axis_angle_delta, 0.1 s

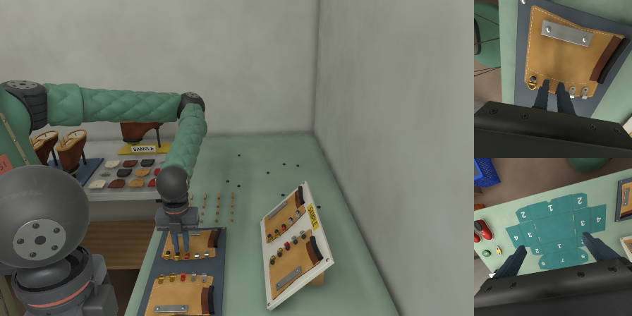R 548 -541 323, 0 0 -100, 0 100 0, 110. L 539 27 38, 0 0 -100, 100 0 0, 16. Base. Camera 734 -809 707, -3 90 -43, 100 1 -4

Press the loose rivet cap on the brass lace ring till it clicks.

right position: 0.0 0.0 0.0
left position: 0.0 0.0 -0.6; rotation: -0.32 -0.94 -0.10 0.1
base: 0.0 0.0 0.0
